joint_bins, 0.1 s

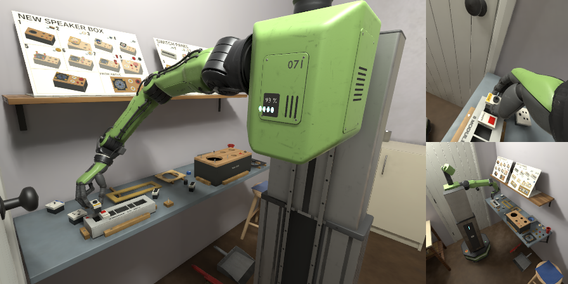R joints -54 81 64 41 90, 268 -581 866, -1 30 -95, 100 3 0, 18, tips 16 31 124, 25 64 125, 6 64 125, -10 43 56. Torso joints 769. Base. Camera 470 180 1271, -69 -68 -25, -70 71 3

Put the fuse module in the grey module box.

128 128 127 129 128 9 128 128 128 128 128 128 128 128 128 128 128 128 120 128 128 128
